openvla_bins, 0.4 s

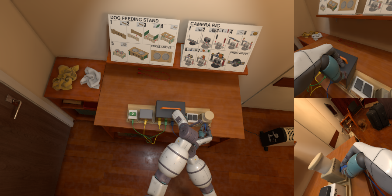R 433 208 1395, 19 -76 62, 96 28 4, 0, tips 12 47 152, 25 68 156, 9 56 78. L 242 120 1309, 33 2 94, 71 66 -26, 8, tips 22 -38 153, 23 -78 155, 9 -54 93. Base. Camera 2181, 1 -38 -93

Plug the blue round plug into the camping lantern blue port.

129 131 127 129 127 127 0 128 128 128 128 128 128 128 128 128 128 128 133 128 128 128 28 128 127 129 128 128 128 128 128 128 128 128 128
